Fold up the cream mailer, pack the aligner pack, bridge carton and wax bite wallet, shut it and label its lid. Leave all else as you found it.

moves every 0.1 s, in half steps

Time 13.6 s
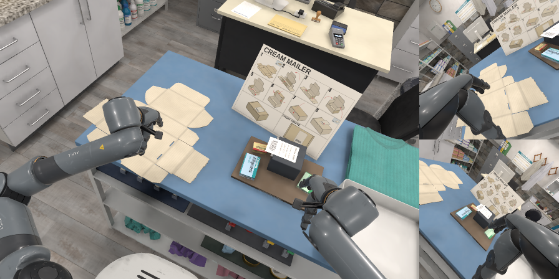C551 R582667335501600500525500597096t517487622i529606624m506607625r482607621e611635228 L474676389500600500474500403096t517513622i529394623m506393625r482393621e395672333

hold
R500496500 L500496500
R500488500e500488500 L500488500e500488500
R500478500e500476500 L500478500e500476500
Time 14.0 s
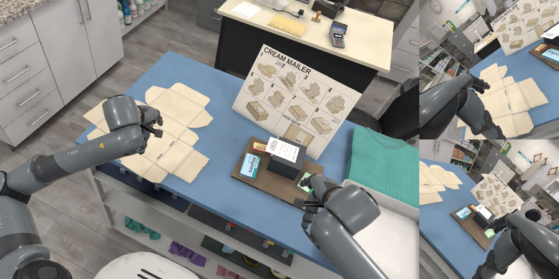C551 R582666335501600500525500597096t517487622i529606624m506607625r482607621e611634228 L474675389500600500474500403096t517513622i529394623m506393625r482393621e395671333

R499466498e500466500 L499468498e499466498
R499458498e500460500 L499458498e500460500
R500450500e498456501 L500448500e502454503
R500454500e499460503 L500454500e502458503
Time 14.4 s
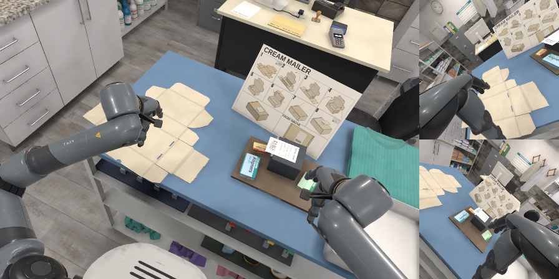C551 R582657335501600500525500597096t517487622i529606624m506607625r482607621e611626228 L474665389500600500474500403096t517513622i529394623m506393625r482393621e395662333

R500460500e501462502 L500460500e501462502
R500460500e500460500 L500462500e500462500
R500460500e500460500 L500460500e500460500
R500462500e500462500 L500462500e500462500
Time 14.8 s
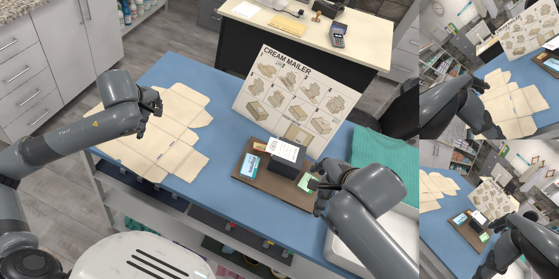C551 R582646335501600500525500597096t517487622i529606623m506607625r482607621e611617228 L474655389500600500474500403096t517513622i529394623m506393625r482393621e396654333

R500460500e500462500 L500460500e500462500
R500462500e500462500 L500462500e500462500
R500464500e500462500 L500464500e500462500
R500464500e500462500 L500462500e500462500
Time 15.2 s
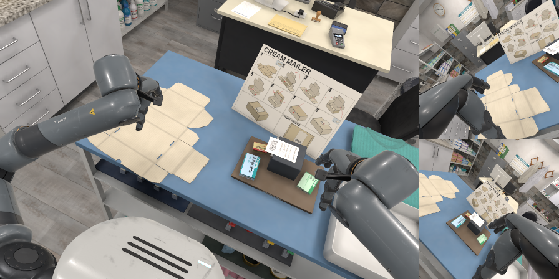C551 R582638335501600500525500597096t517487622i529606623m506607625r482607621e611609228 L474647389500600500474500403096t517513622i529394623m506393625r482393621e396645333

R500464500e500462500 L500462500e500462500
R499462498e500462500 L500462500e500462500
R499460498e500462500 L499460498e500462500
R500462500e500462500 L499462498e500462500
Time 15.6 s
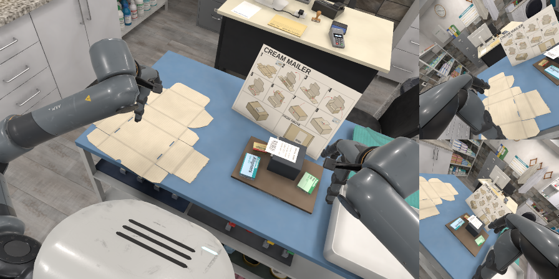C551 R582630335501600500525500597096t517487622i529606623m506607625r482607621e611600228 L474638389500600500474500403096t517513622i529394623m506393625r482393621e396637333

R500462500e500462500 L500464500e500462500
R500462500e500462500 L500464500e500462500
R500462500e500462500 L500462500e500462500
R500468500e502464499 L500466500e499464498
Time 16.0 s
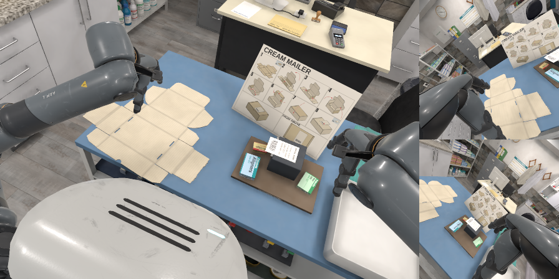C551 R582621335501600500525500597096t517487622i529606623m506607625r482607621e611592228 L474630389500600500474500403096t517513622i529394623m506393625r482393621e396628333

R500476500e501466497 L500476500e498470497
R500488500e501480497 L500488500e498484497
hold
hold
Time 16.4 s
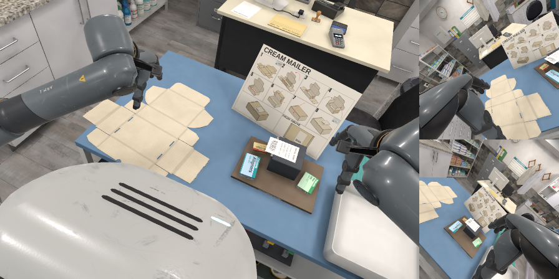C551 R582619335501600500525500597096t517487622i529606623m506607625r482607621e611587228 L474628389500600500474500403096t517513622i529394623m506393625r482393621e395624333

hold
hold
hold
B500500502
B500500507
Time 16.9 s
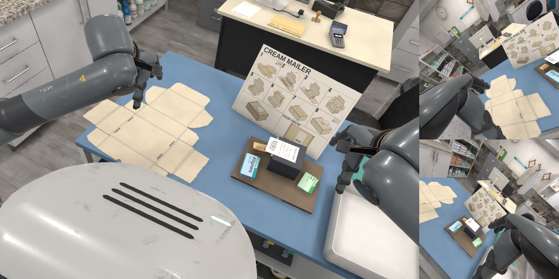C551 R582619335501600500525500597096t517487622i529606623m506607625r482607621e612587228 L474628389500600500474500403096t517513622i529394623m506393625r482393621e395624333

B500500515
L500500500 B500500524
L497500499 B500500532
B500500538
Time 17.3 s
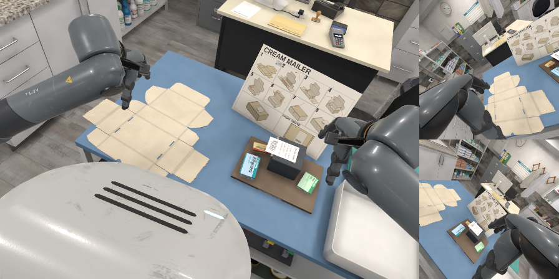C551 R578619340501600500520500598096t517487622i529606623m506607625r482607621e612587236 L467628388500600500479500402096t517513622i529394623m506393625r482393621e390624327

R496498501 B500500544
L497500499 B500500550
B500500556
B500500561
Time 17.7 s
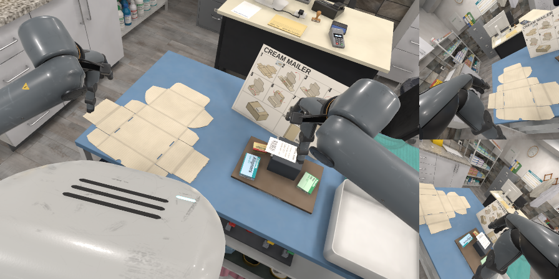C551 R562619352501600500506500600096t517487622i529606623m506607625r482607621e611587255 L446628384500600500493500400096t517513622i529394623m506393625r482393621e378624311

B500500565
B500500570
B500500574
L499500498 B500500578
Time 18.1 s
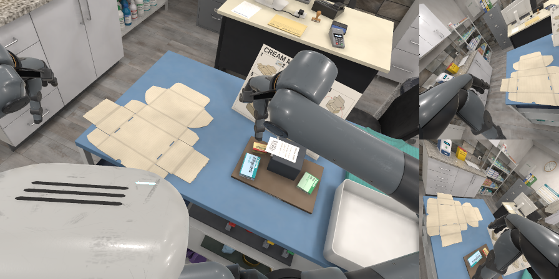C551 R534619367501600500483500599096t517487622i529606623m506607625r482607621e606587281 L414628371500600500517500401096t517513622i529394623m506393625r482393621e365624287

R498500501 B500500580
L499498498 B500500582
L499498498 B500500583
B500500584
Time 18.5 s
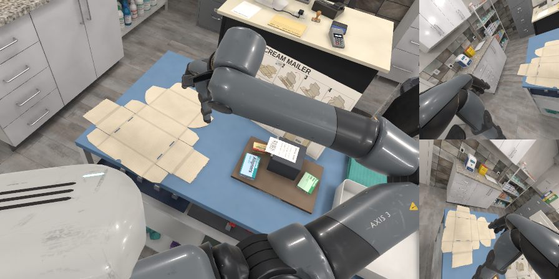C551 R502619375501600500459500591096t517487622i529606623m506607625r482607621e592587310 L384628349500600500540500409096t517513622i529394623m506393625r482393621e358624255

R501498497 B500500584
B500500582
B500500580
B500500578
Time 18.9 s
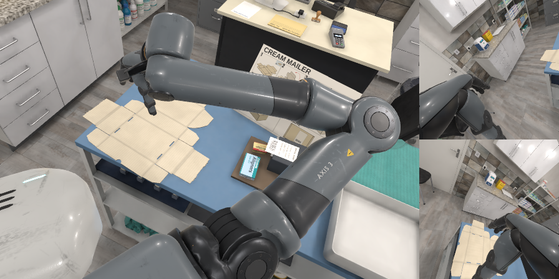C551 R468619374501600500438500578096t517487622i529606623m506607625r482607621e572587334 L361628320500600500562500421096t517513622i529394623m506393625r482393621e359624223

B500500576
B500500572
B500500567
B500500562
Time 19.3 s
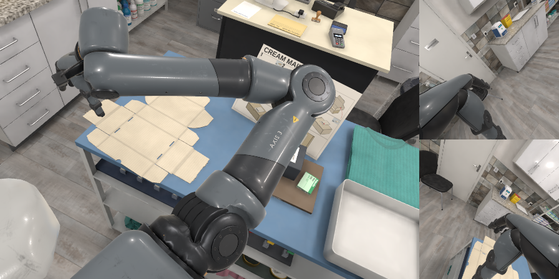C551 R443619368501600500424500565096t517487622i529606623m506607625r482607621e549587350 L348628294500600500576500435096t517513622i529394623m506393625r482393621e366624195

R503500501 B500500557
B500500551
L501500502 B500500545
B500500538
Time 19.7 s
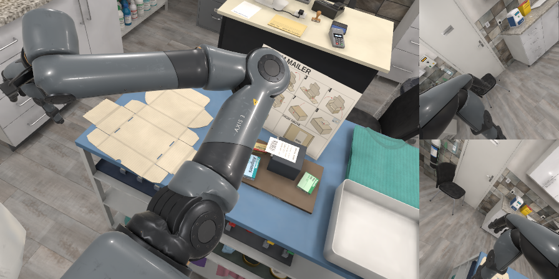C551 R420619358501600501413500549096t517487622i529606623m506607625r482607621e531587359 L340628267500600500587500450096t517513622i529394623m506393625r482393621e375625177

B500500531
L501498502 B500500524
L502498503 B500500517
R504500502 L502500503 B500500510
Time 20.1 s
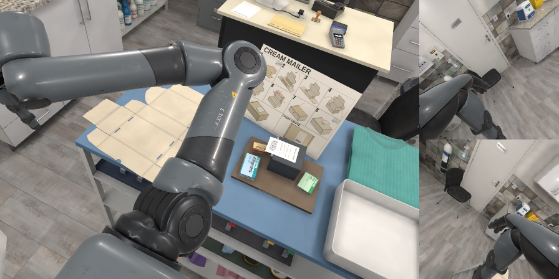C551 R412619353500600501410500543096t517487622i529606623m506607625r482607621e522587362 L339628256500600500590500457096t517513622i529394623m506393625r482393621e380624168

B502500503
B509500500
B520500499
B532500499
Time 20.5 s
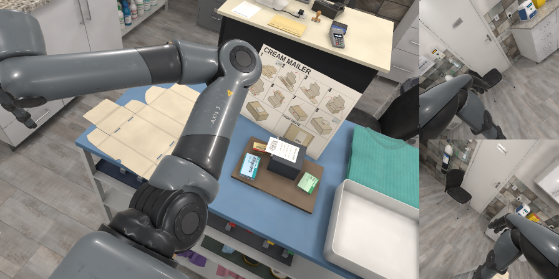C551 R410619353500600501409500542096t517487622i529606623m506607625r482607621e518588364 L338627256500600500591500458096t517513622i529394623m506393625r482393621e377625169

B543500500
B552500500
B558500500
B562500500
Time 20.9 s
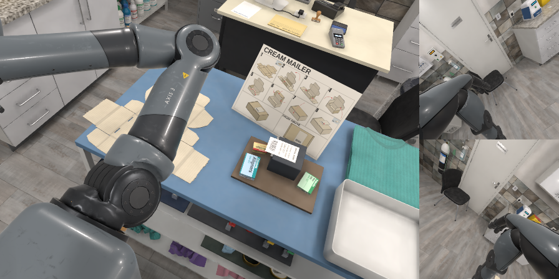C551 R387619363500600501409500542096t517487622i529606623m506607625r482607621e498588373 L315628266500600500591500458096t517513622i529394623m506393625r482393621e357625179

B563500500
B562500500
B559500500
B553500500
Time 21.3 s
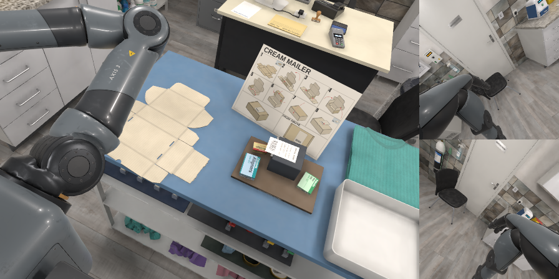C551 R362619375500600501409500542096t517487622i529606623m506607625r482607621e473588385 L290628278500600500591500458096t517513622i529394623m506393625r482393621e332624190

B545500500
B536500500
B525500500
B512500500
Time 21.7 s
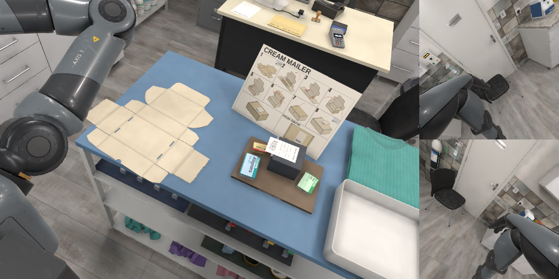C551 R347620382501600500409501542096t517487622i529606623m506607625r482607621e458587392 L275629285501600500591499458096t517513622i529394623m506393625r482393621e317624197

B503500498
B499500493
B499500485
B500500477
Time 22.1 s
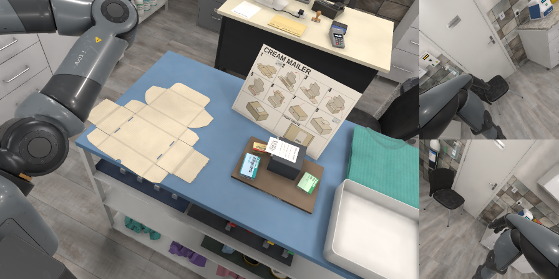C551 R350619383500600501410500544096t517487622i529606623m506607625r482607621e460587392 L276628287500600500590500456096t517513622i529394623m506393625r482393621e315624200

L497502507 B500500470
R499502506 B500500463
B500500457
B500500451
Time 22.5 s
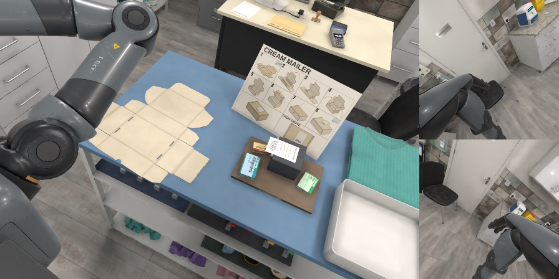C551 R362619391501600500415500553096t517487622i529606623m506607625r482607621e473588387 L278628304500600500585500447096t517513622i529394623m506393625r482393621e308625212

B500500446
B500500441
L499500503 B500500436
B500500431
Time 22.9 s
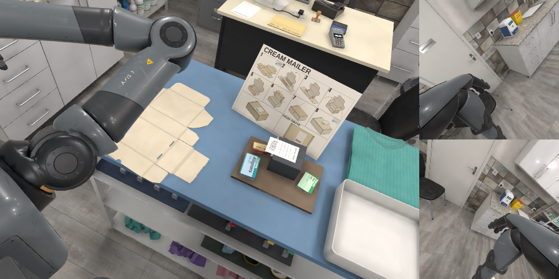C551 R384619400501600500426500567096t517487622i529606623m506607625r482607621e493588376 L286628329500600500574500432096t517513622i529394623m506393625r482393621e299624233

R503500501 L501500502 B500500427
B500500423
B500500420
B500500418
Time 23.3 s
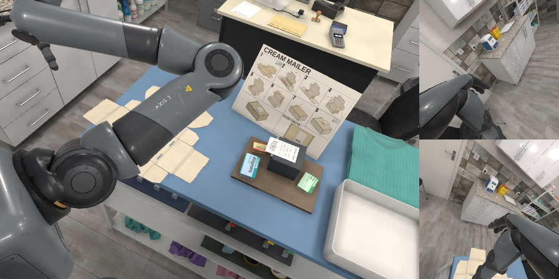C551 R411619405501600500441500581096t517487622i529606623m506607625r482607621e515588357 L301628356500600500559500419096t517513622i529394623m506393625r482393621e294624263

R500500500 B500500418
B500500417
B500500416
B500500416
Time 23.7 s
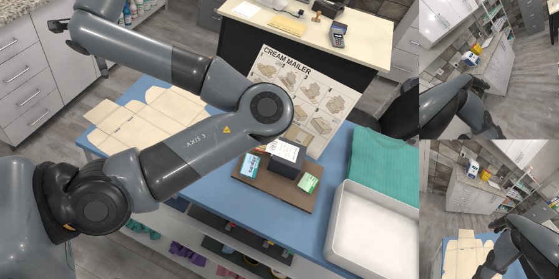C551 R449619403501600500466500594096t517487622i529606623m506607625r482607621e534588331 L329628387500600500534500406096t517513622i529394623m506393625r482393621e296624296

B500500418
B500500420
B500500422
B500500425
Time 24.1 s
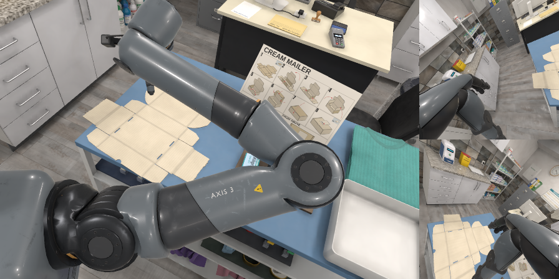C551 R480619393501600500490500600096t517487622i529606623m506607625r482607621e545588302 L360628406500600500510500400096t517513622i529394623m506393625r482393621e306624326

B500500429
B500500433
B500500438
B500500443
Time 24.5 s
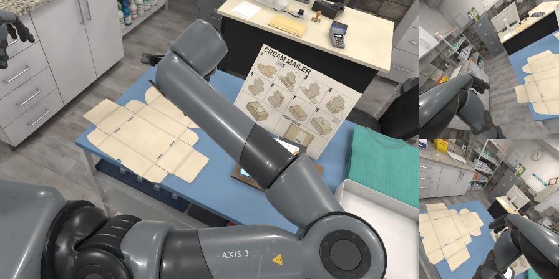C551 R504619378501600500511500599096t517487622i529606623m506607625r482607621e549588276 L389628416500600500489500401096t517513622i529394623m506393625r482393621e319624349

B500500449
L497500499 B500500455
R498500501 B500500462
B500500468
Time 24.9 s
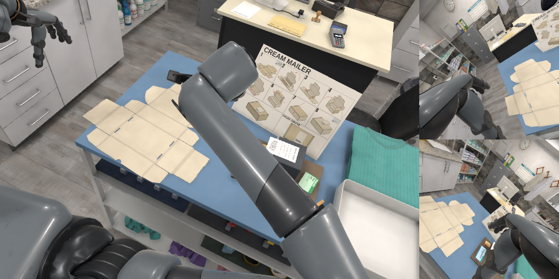C551 R518619365501600500525500597096t517487622i529606623m506607625r482607621e548588258 L410628419500600500475500403096t517513622i529394623m506393625r482393621e331624363

B500500475
R498498501 L497500499 B500500482
R497498502 L496500501 B500500490
hold
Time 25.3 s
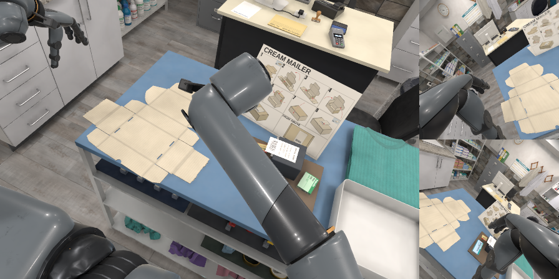C551 R524619360501600500531500595096t517487622i529606623m506607625r482607621e547588251 L419628419500600500469500405096t517513622i529394623m506393625r482393621e337624368

hold
hold
hold
hold
